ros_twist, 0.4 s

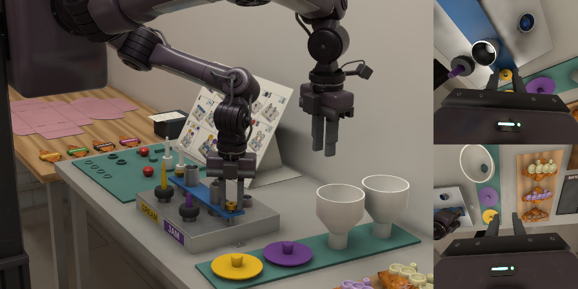R 475 -361 1145, 0 0 -100, 1 -100 0, 28. L 413 -110 942, -1 0 -100, 81 -59 -1, 27. Base. Camera -366 -1400 1613, 47 82 -33, 87 -50 -1

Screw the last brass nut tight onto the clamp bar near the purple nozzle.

right_twist: {linear: {x: 0.000, y: 0.000, z: 0.000}, angular: {x: 0.00, y: 0.00, z: 0.00}}
right_gripper: {position: 0.028}
left_twist: {linear: {x: 0.000, y: 0.000, z: 0.000}, angular: {x: 0.00, y: 0.00, z: -2.12}}
left_gripper: {position: 0.000}
cmd_vel: {linear: {x: 0.000, y: 0.000}, angular: {z: 0.000}}
